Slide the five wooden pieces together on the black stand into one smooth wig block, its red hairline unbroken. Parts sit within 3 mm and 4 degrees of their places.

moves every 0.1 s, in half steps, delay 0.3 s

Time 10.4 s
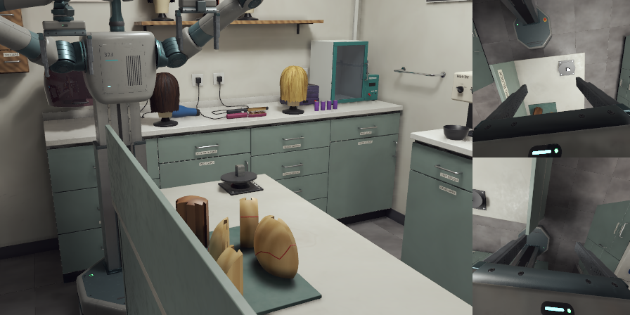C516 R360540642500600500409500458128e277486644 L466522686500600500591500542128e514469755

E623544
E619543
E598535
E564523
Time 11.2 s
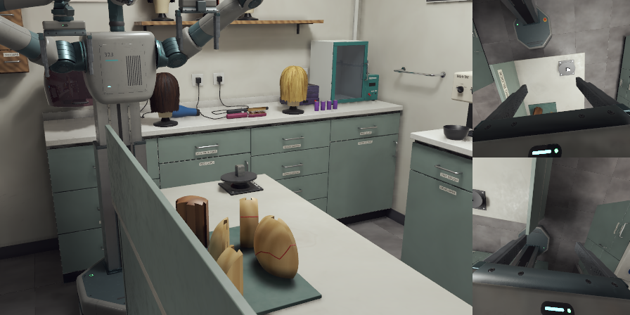C516 R360540642500600500409500458128e277486644 L466522686500600500591500542128e514469755

hold
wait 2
B500504500
B501511500
B502520499
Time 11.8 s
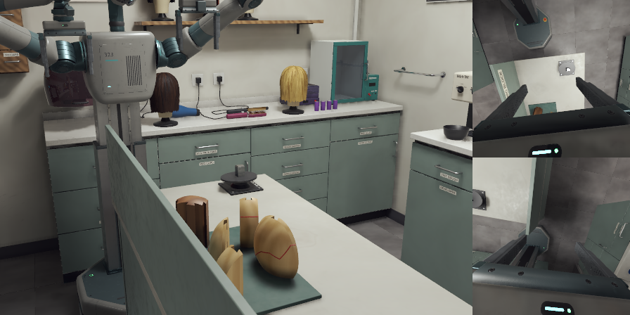C516 R360540642500600500409500458128e277486644 L466522686500600500591500542128e514469755

B504530499
B505539499
B505546498
B505553498
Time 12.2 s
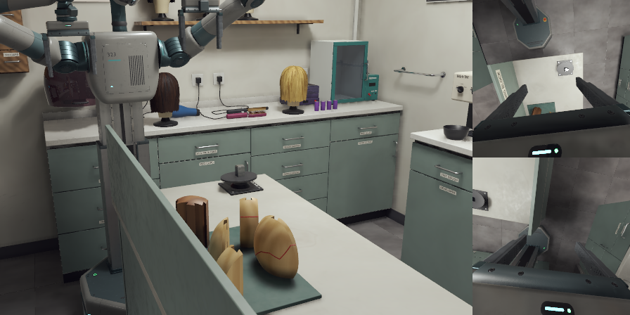C516 R366540645500600500409501458128e284486647 L472522688500600500591500542128e522470757

B506558498
B507562498
B507565498
B507568498
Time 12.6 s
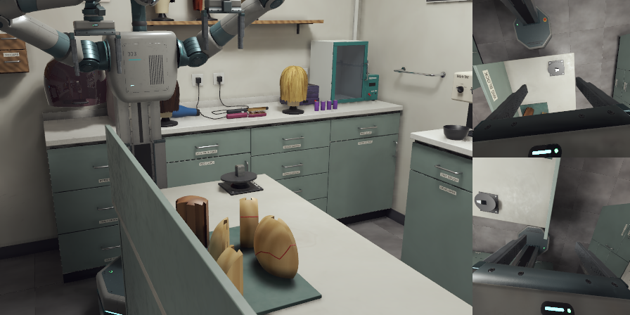C516 R388540652500600500409500458128e305486655 L495522695500600500591500542128e544469764

B508568498
B508568498
L499498503 B507566498
B507562497
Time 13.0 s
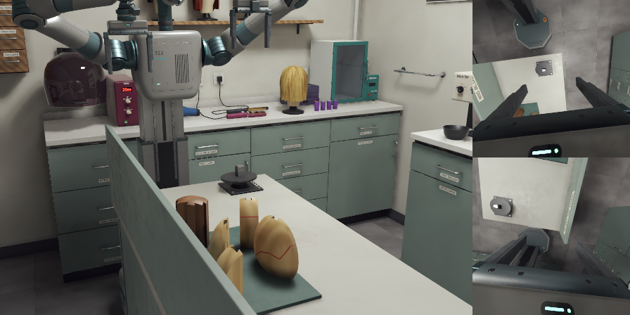C516 R415540661500600500409500459128e332486664 L522522704500600500591500541128e571469772

B506557498
B506552498
B505546498
B504538499
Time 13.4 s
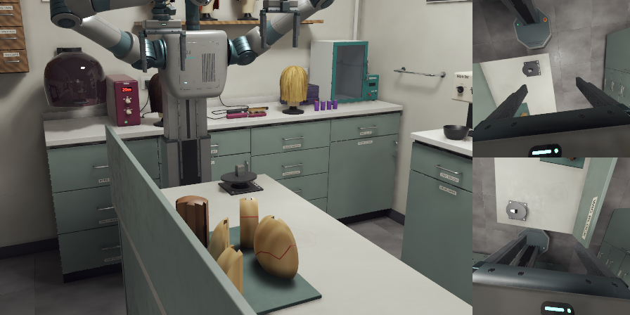C516 R442539670500600500408500460128e357486674 L548522712500600500592500540128e597469779

B503529499
B502520499
B501511500
hold
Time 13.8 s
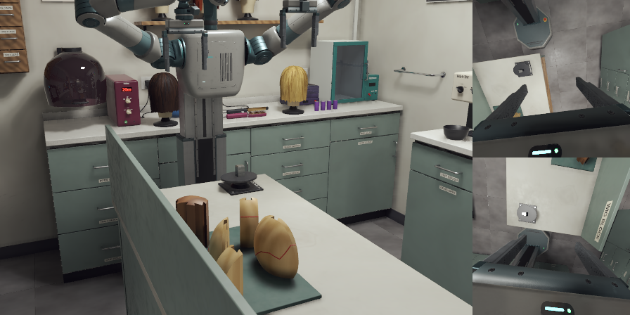C516 R458539676499600500408500460128e373486679 L565522717499600500592501540128e614469784

hold
hold
hold
hold
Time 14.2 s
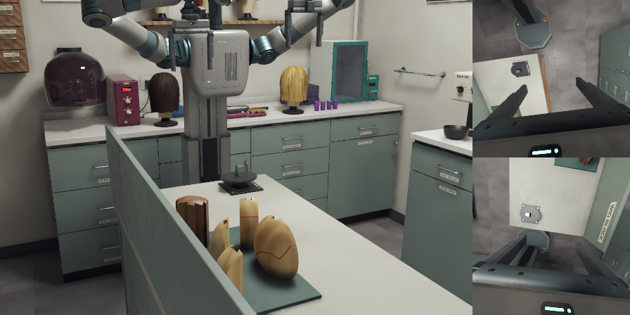C516 R459540676500600500408500460128e376486680 L566522717500600500592500540128e616469784

hold
hold
hold
hold
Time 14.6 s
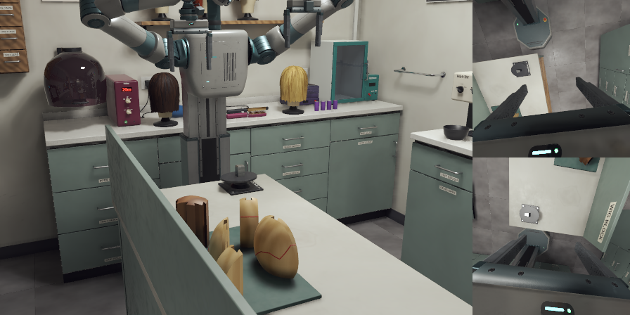C516 R460540676500600500408500460128e376486680 L567522717500600500592500540128e616469784

hold
B500502498
B499505494
B498509489
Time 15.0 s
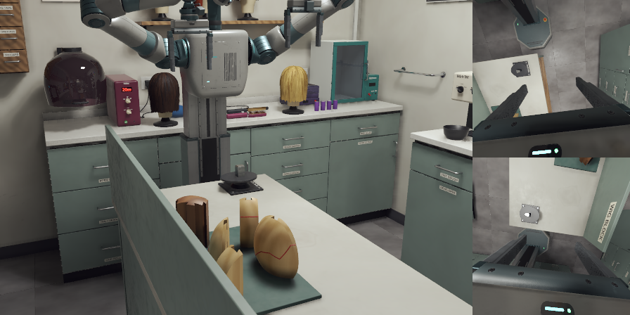C516 R459540676500600500408500460128e376486680 L566522717500600500592500540128e616469784

B497513484
B497518479
B497522474
B496525469
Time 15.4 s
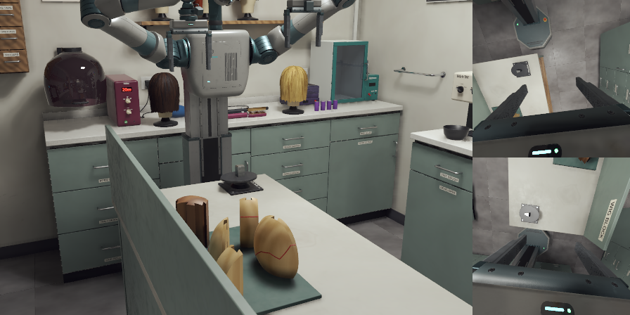C516 R458540678500600500407500463128e375486685 L566522716500600500593500537128e619469782

B495529465
B495532461
B495536456
B494539452
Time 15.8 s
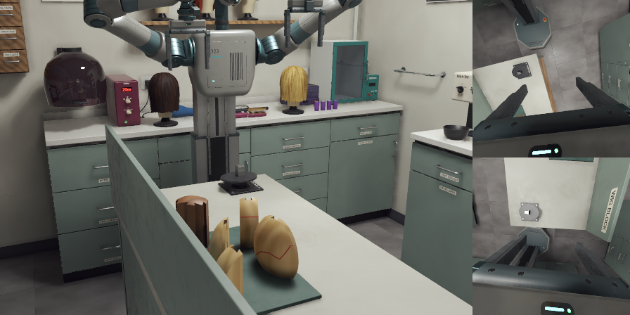C516 R456540686500600500404500472128e374486700 L567522713500600500596500528128e625469774

B494543448
B494546444
B493549441
B493552437
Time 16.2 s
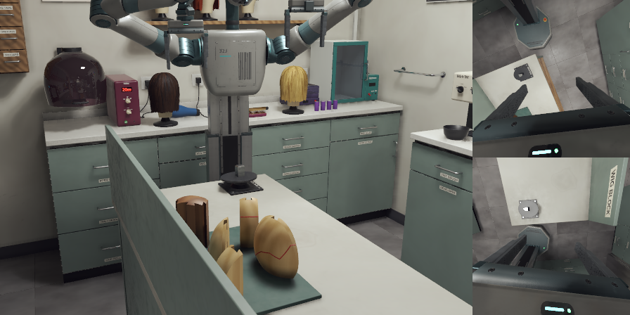C516 R453540698500600500401500486128e374486724 L567522709500600500599500514128e634469761

B493555434
B493557431
B492559428
B492562425
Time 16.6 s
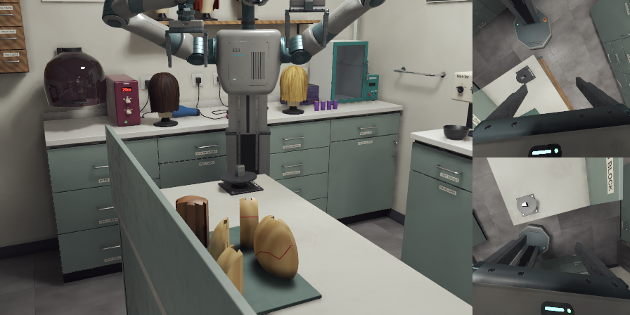C516 R453540714500600500400500505128e380486755 L567522704500600500600500495128e642469742

B492564423
B493565421
B493567419
B492569417
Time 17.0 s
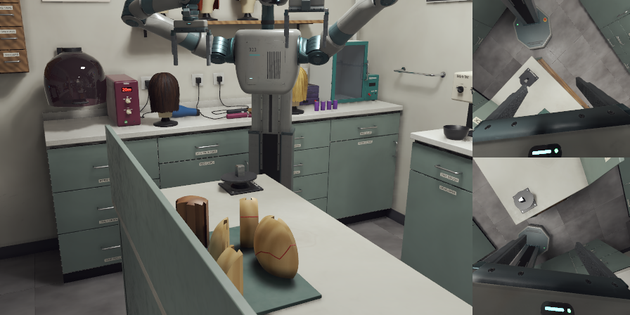C516 R457540733500600500404500527128e395486789 L566522697500600500596500473128e647469718

B492569416
B492570415
B492571414
B492571414
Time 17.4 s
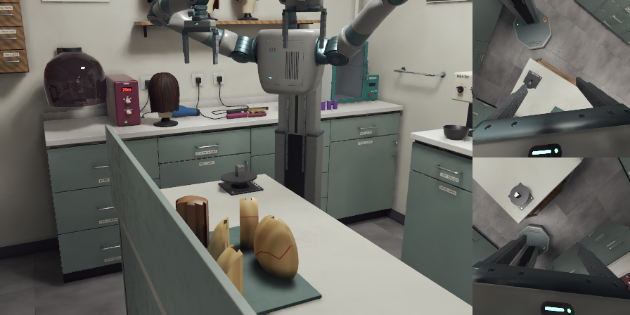C516 R466540752500600500414500550128e420486822 L562522691500600500586500450128e646469690

B492571414
B492571414
B492571414
B492571415
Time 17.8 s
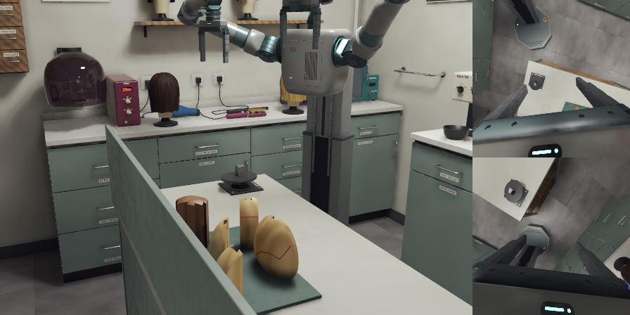C516 R480540770500600500430500571128e453486849 L557522685500600500570500429128e638469662

B492570415
B493569416
B493567418
B492566421
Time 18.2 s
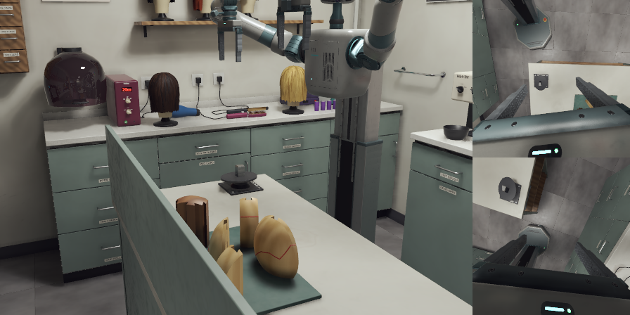C516 R498540783500600500451500587128e493486866 L551522681500600500549500413128e623469638

B492564423
B493562424
B493560426
B492558430
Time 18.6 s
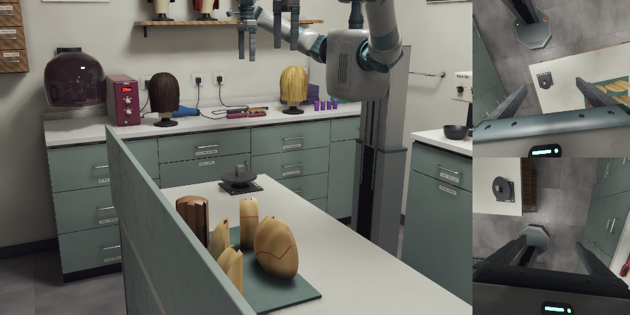C516 R517540790500600500473500596128e533486872 L543522678500600500527500404128e603469620

B492556433
B493553436
B494550439
B494547442
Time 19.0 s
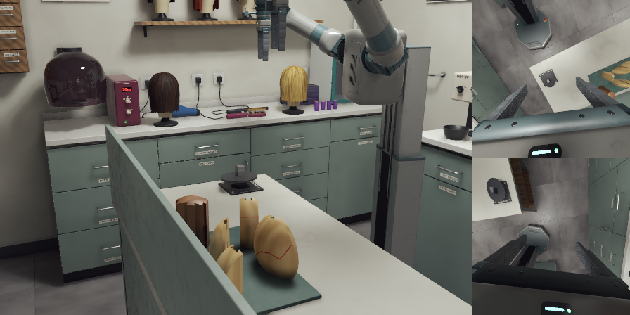C516 R536540792500600500494500600128e568486869 L537522678500600500506500400128e583469608

B494544446
B494541451
B494537455
B495534459
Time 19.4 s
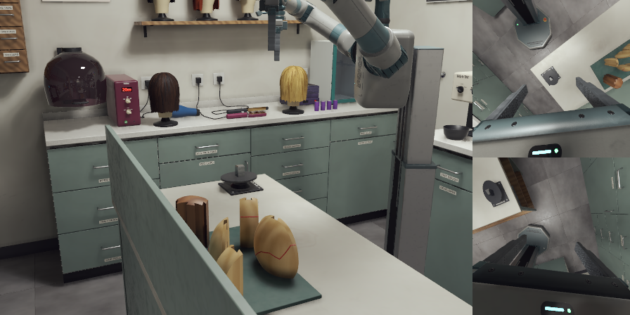C516 R550540791500600500512500599128e596486862 L531522679500600500488500401128e564469602

B495530463
B496527468
B496523472
B497519477
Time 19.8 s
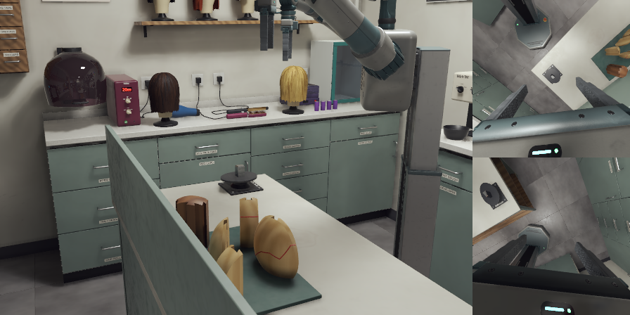C516 R561539789500600500525500597128e616486853 L528522679500600500475500403128e550469599

B497514482
B498510487
B499507491
hold
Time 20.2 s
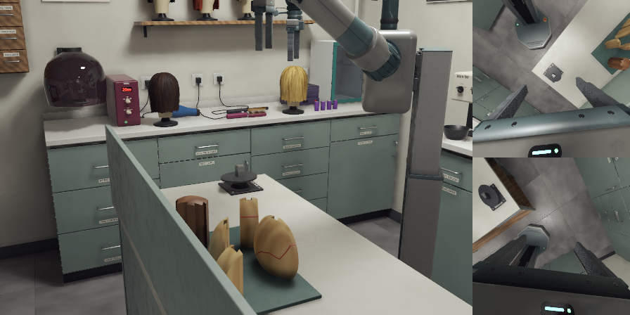C516 R567540787500600500532500595128e626486847 L526522680500600500468500405128e542469598

hold
hold
hold
hold
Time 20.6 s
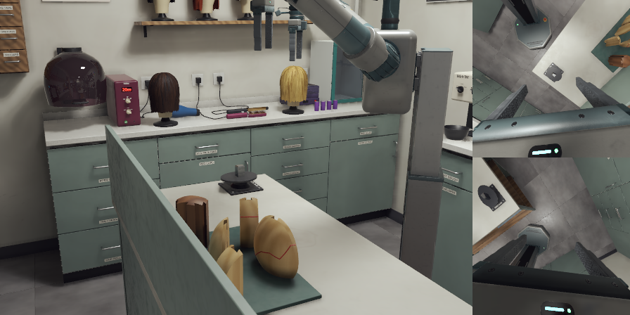C516 R568540787500600500533500594128e628486845 L525522681500600500467500406128e541469598

hold
hold
hold
hold
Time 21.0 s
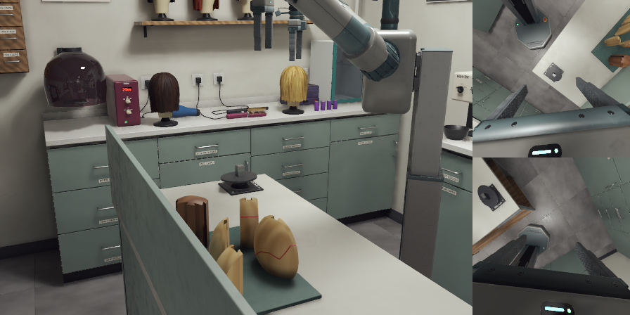C516 R568540787500600500533500594128e628486846 L525522681500600500467500406128e541469598

B498503500
B492511500
B483524501
B475535501
B470543501
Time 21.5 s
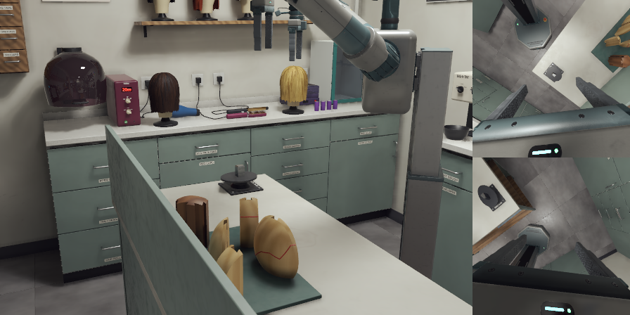C516 R568540787500600500533500594128e629486843 L525522681500600500467500406128e541469596

B469546501
B470543501
B475535501
B483524501
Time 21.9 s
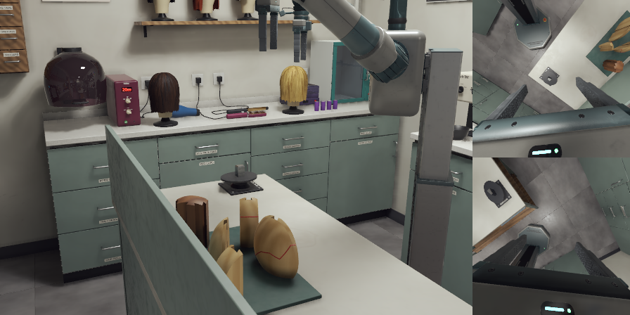C516 R574539767500600500533500594128e633486823 L531522660500600500467500406128e547469574

B493511501
hold
hold
hold
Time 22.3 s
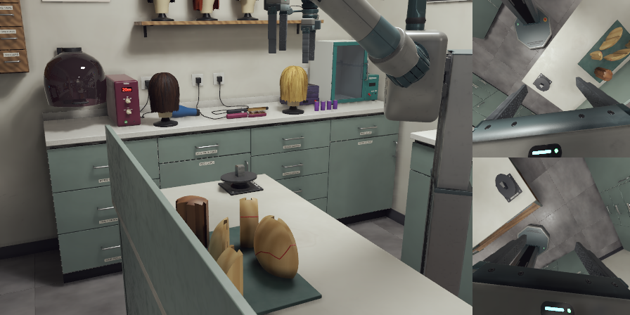C516 R578539749500600501533499594128e637487809 L536522643500600501467501406128e551469562

hold
hold
hold
hold
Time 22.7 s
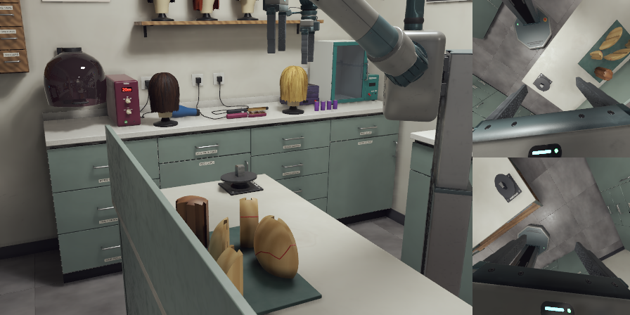C516 R577540752500600500533500594128e637486810 L535522646500600500467500405128e551469562

hold
hold
hold
hold
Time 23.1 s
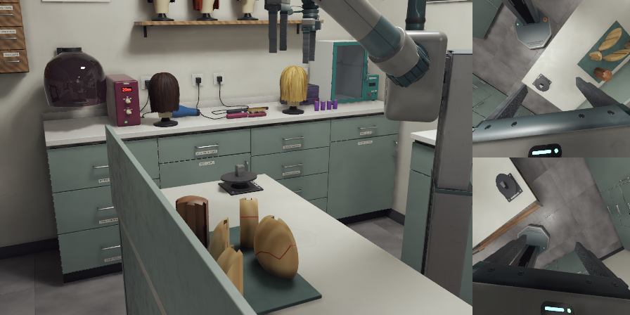C516 R577539750500600500533500595128e637486810 L535522644500600500467500405128e551469562

hold
R503498495
R500502491498500499500
R498508486494502499500
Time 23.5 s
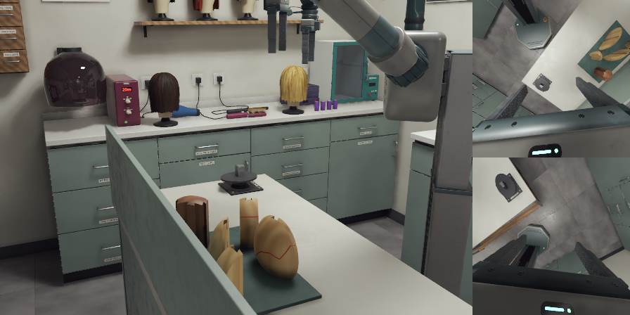C516 R577540751500600500533500595128e637486810 L535522645500600500467500405128e551469562

R496514476489502499500
R495518464485504499500
R493522450483504498500
R491528440479506498500e479516498
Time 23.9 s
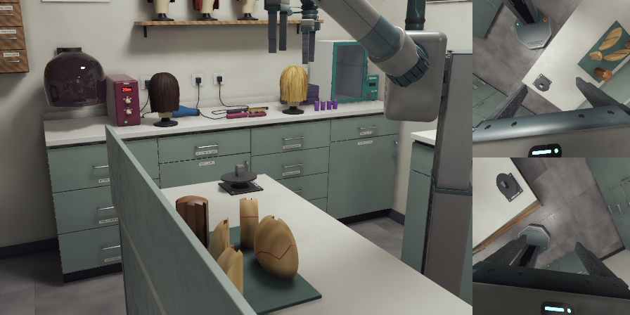C516 R577541749501600498533502594128e636487810 L535522644500600500467500405128e551469562

R491530431475508497500e476520499
R491532422470510494500e475526501
R492532412466512492500e470532501
R492532403461516492500e469536500
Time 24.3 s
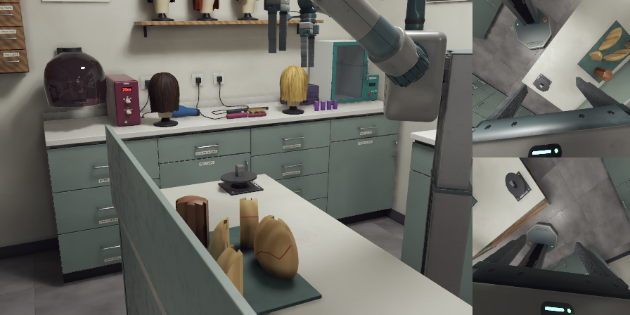C516 R575545740502599486536512592128e632490810 L535522644500600500467500405128e551469562

R491528395459518489500e468542502
R492524389455520487500e466546501
R491520385452524484500e466552501
R490514384450528480500e465554499
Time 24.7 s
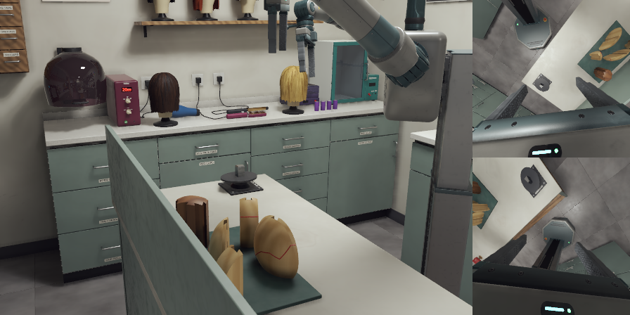C516 R573551724504594465545529584128e627496810 L535522644500600500467500405128e551469562

R488506383449530477500
R485500384447534472500
R479494388446538469500
R473490396446540465500e467574495
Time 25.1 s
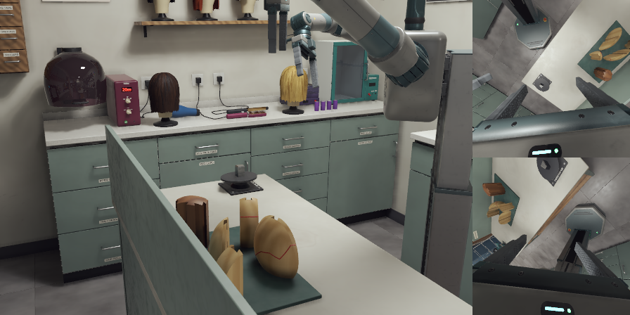C516 R571555703507579439561546565128e621505810 L535522644500600500467500405128e551469562

R467486404445542462500e471572495
R460486414445546458500
R452488425445548453500
R443492439447550450500
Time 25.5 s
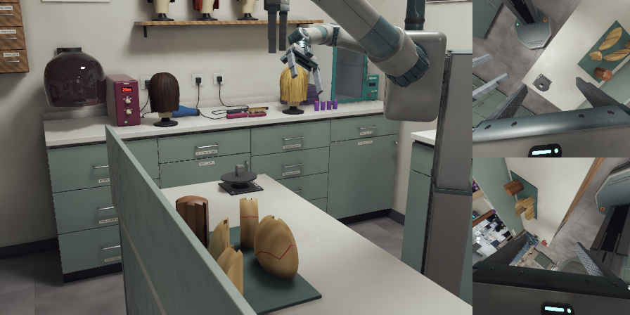C516 R567554683503553416582547533128e614517809 L535522644500600500467500405128e551469562

R436500453448550446500
R432510467450552442500
R426520478453552442500
R425528486453552442500
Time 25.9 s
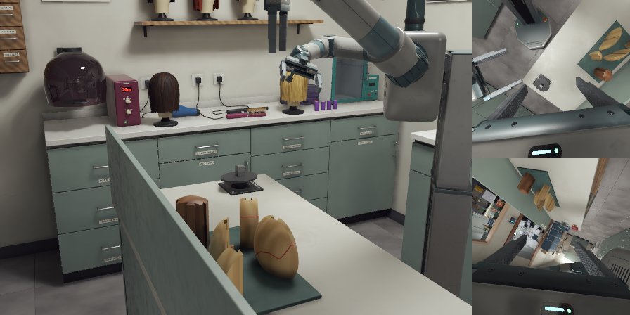C516 R557553670487524404597524493128e610531807 L535522644500600500467500405128e551469562

R425536495455552441500
R428546503455552441500e487586472
R433558510457552441500e488582470
R443568517459550442500e493582468
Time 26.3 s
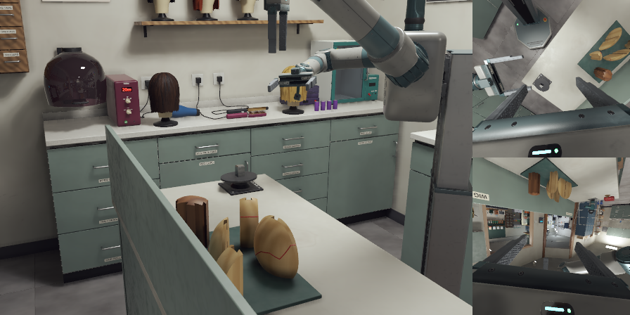C516 R543557666461505408590481461128e607548803 L535522644500600500467500405128e551469562

R451576523461548443500e498582468
R459582529462548446500e500580467
R471588533464548447500e502578463
R481592535466548450500e506574465
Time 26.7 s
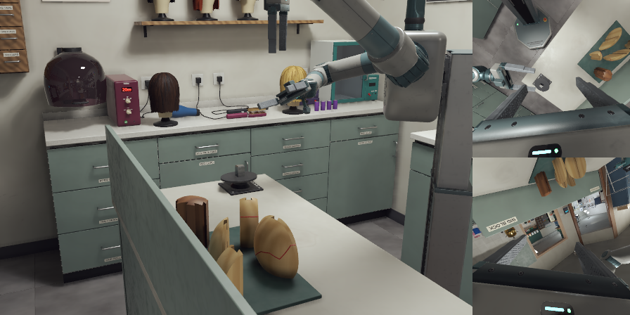C516 R531568668435502424560439447128e606562798 L535522644500600500467500405128e551469562

R492594534468546451500e508570466
R501596534471544455500e509564469
R510594534474542458500e509560467
R517590533476540462500e510556469
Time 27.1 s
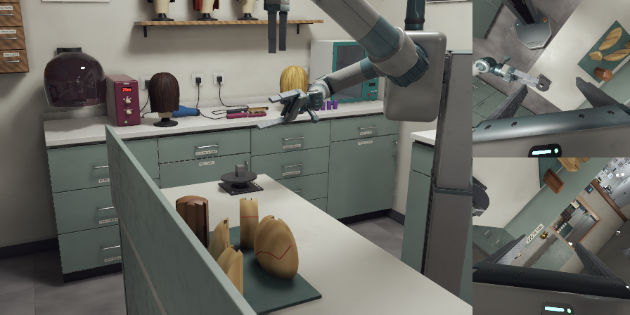C516 R525584674418512444520414453128e607576791 L535522644500600500467500405128e551469562

R525584532479538465500e512552470
R528578529483536467500e511546472
R531572528485532471500e513540473
R531564524488530474500e511536477
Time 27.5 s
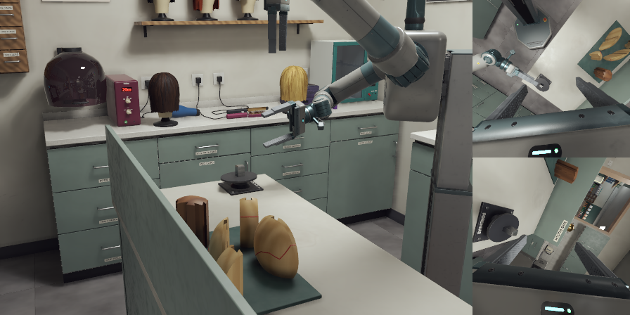C516 R527601680411527463485407468128e609587786 L535522644500600500467500405128e551469562

R532556520489526477500e510532478
R529548518492522480500e510528480
R528540516492520485500e508522484
R523532511494516488500e506518487
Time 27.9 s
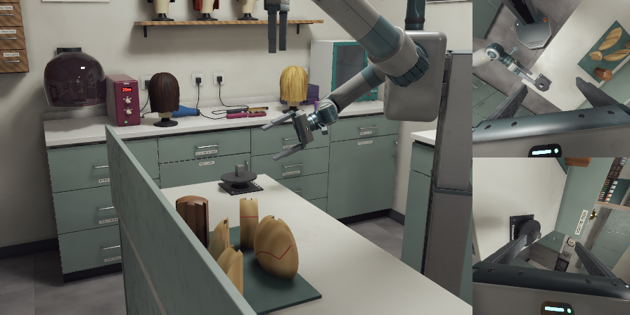C516 R532615685411540478463409482128e612594781 L535522644500600500467500405128e551469562

R520522510495512491500
R513514506499508493500
hold
R504502500
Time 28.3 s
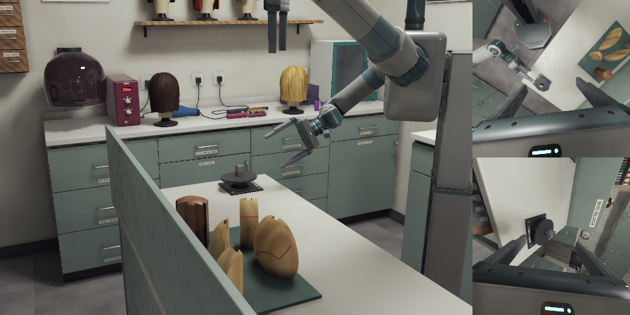C516 R536622687413548486453412491128e613598779 L535522644500600500467500405128e551469562

R504500502500500500500
hold
hold
hold
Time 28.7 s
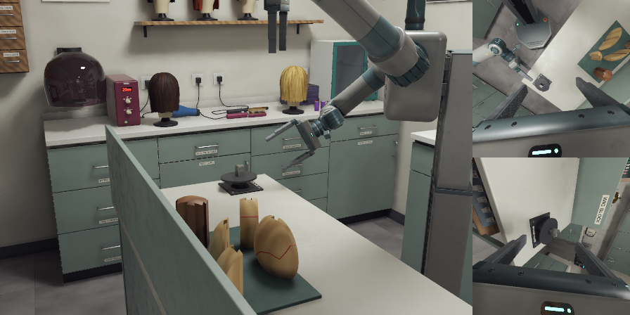C516 R537624688414550488450414493128e613598778 L535522644500600500467500405128e551469562

hold
hold
R504496500
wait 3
L495506491500490500500
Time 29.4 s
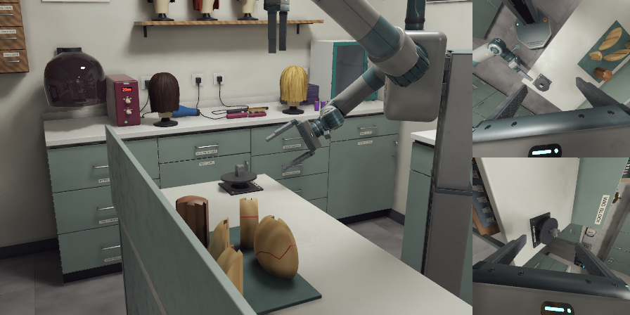C516 R538624688414550488450413493128e614598778 L535522644500600500467500405128e551469562

L489516481500480500500
L481526471500468500500
L475530464500460500497
L473534460500456500500
